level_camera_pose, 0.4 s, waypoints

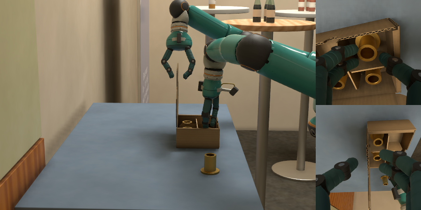R 71 307 1793, -2 93 -38, 100 0 -5, 31, tips 0 -24 145, 12 24 146, -12 24 147. L 158 438 1624, -9 100 4, -32 1 -95, 30, tips 0 25 146, 12 -23 147, -12 -22 147. Base. Camera 510, 0 23 97, 100 0 0
R518577698498593462600500495031t500500500i500500500m500500500 L540609656491600504468501405030t500500500i500500500m500500500 B500500500

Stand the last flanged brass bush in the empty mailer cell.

L539603643494600500444496417031m500498500
